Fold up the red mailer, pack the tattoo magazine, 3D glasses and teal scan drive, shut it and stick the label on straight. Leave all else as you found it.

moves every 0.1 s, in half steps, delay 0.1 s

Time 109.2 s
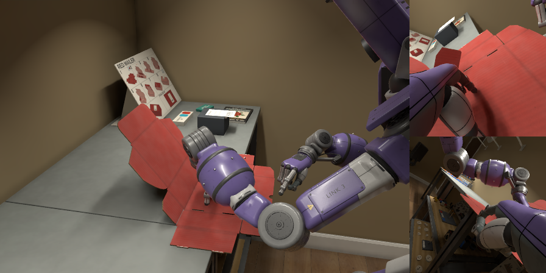C523 R564664504463585463440447440000t532578595i529610621m505541564r490538558e666651540 L505650496499600502489502401065t515510622i515404626m506456575r490459566e543628419

R467586451 Lt504499500
R454562471
R446524496
R461482507
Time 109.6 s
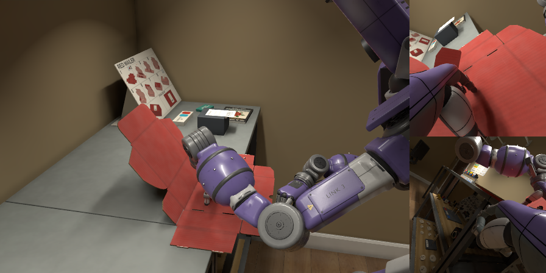C523 R557679496463585462441447439000t532578595i529610621m505541564r490538558e659655534 L505650496499600502489502401065t515510622i516404626m506456575r490459566e543628419

R495448502
R510428498500502500500e503498503 Li499502501
R504420500501502497500e493500503
R488416503503506497500e468502508 Li499502500
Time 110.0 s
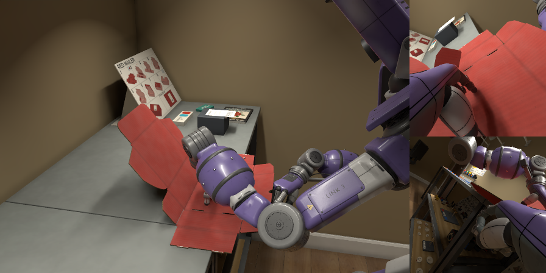C523 R556667496463585463440447440000t532578595i529610621m505541564r490538558e657655536 L505650496499600503489502401065t515510622i515404626m506456575r490459566e543628419

R477418506506508493500e447504509 Li500501500
R462422509508510490500r500500501 Li500500499
R450430510509512487500
R435444512511510486500 Li501500500
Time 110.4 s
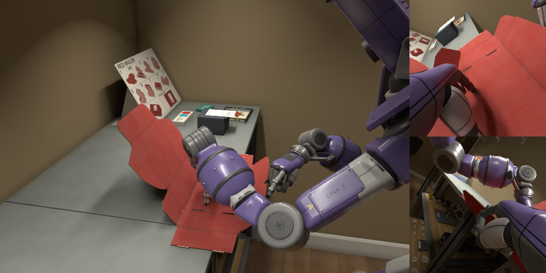C523 R553653497464588468435452441000t532578595i529610621m505541564r490538558e648655537 L505650496499600502489502401065t515510622i515404626m506456575r490459566e543628419

R426462516513502485500r499500501
R419482520512494483500 Li501501501
R415500521512490483500i500500501r500500502 Li501502501
R425516519511490486500i498500500r500500501e421458529
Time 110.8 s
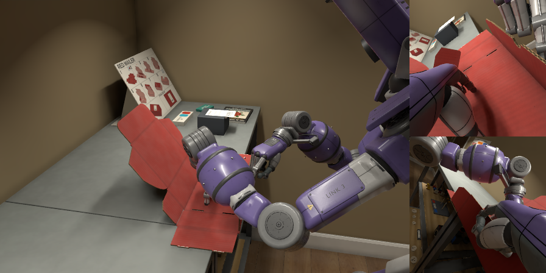C523 R539644500473593477429464439000t532578595i530609621m505541564r490537559e625651540 L504650496499600502489502401065t515510622i515403626m506456575r490459566e543628419

R446524516509494491500i497502499e453468528
R484514527504498498500i497503499r500500499
R528498547494502505500i497503500 Li501501500
R553490568489504509500i496501500
